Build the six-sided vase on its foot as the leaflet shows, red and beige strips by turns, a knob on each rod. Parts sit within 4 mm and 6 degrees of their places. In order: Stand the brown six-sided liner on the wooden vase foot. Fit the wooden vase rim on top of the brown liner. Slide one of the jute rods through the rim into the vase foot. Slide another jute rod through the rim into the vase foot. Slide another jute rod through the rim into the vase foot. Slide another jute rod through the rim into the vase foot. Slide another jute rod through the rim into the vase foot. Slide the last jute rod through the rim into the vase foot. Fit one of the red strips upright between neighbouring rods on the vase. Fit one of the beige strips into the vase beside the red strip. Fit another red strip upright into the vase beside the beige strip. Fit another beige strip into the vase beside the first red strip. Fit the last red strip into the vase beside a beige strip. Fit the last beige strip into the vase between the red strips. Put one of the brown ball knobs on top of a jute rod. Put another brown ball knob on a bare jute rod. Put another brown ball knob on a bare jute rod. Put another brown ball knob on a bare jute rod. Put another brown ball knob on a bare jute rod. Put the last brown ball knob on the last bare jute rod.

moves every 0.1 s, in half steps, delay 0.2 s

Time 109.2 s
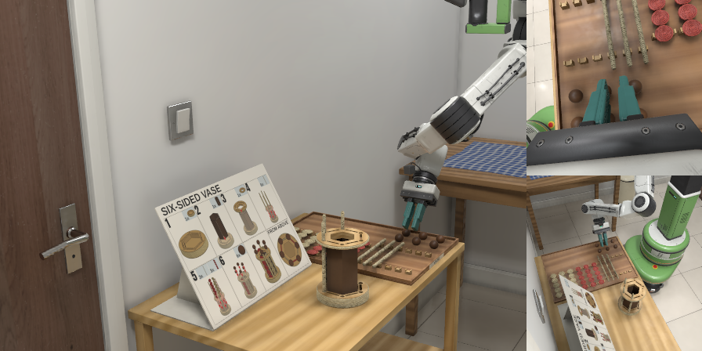C516 R591677722464577447417500556017e609591680

R476514466486500509500
R474516460484500510500
R478520467490500508500
R487522479495500504500
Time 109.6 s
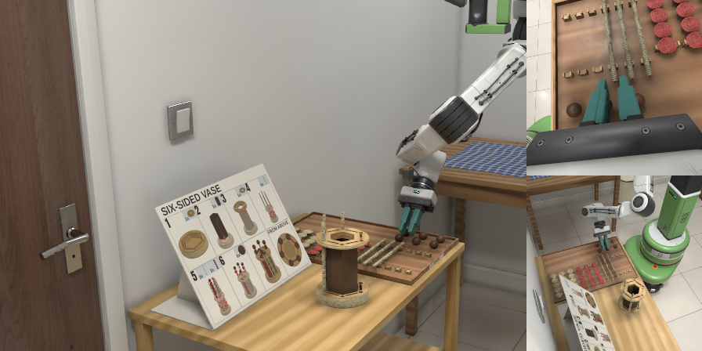C516 R586679715459569440417500556017e608591682

R491522486
R492518490
R496510495
R499504498
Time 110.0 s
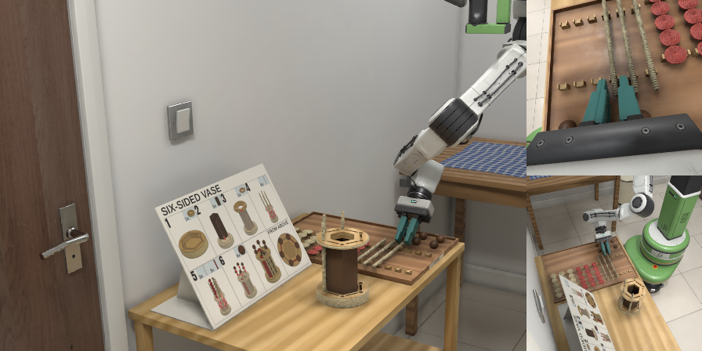C516 R584684711458567438417500556017e609592682

hold
R500500500500500500496
hold
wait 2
R502498499500500500496
